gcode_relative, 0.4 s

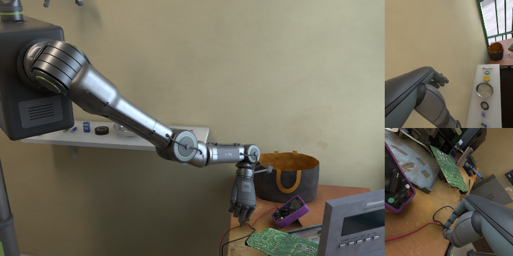R 637 -386 30, -11 16 -98, -58 -81 -7, 0, tips 18 44 147, 19 65 149, 7 53 76, -12 50 68, -26 49 61. L 338 368 761, 0 0 -100, -100 0 0, 114, tips 18 13 147, 25 -124 148, 5 -124 149, -15 -125 145, -33 -123 122. Camera -230 -1247 889, 55 74 -38, 80 -60 0

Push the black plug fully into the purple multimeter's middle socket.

T1 G91 G1 X1.0 Y-0.8 Z18.6 A-1.8 B-0.5 C4.6 S0.0
T1 M100 (ring) 0.3 1.7 -0.6
T1 M100 (little) -0.5 1.0 -0.9
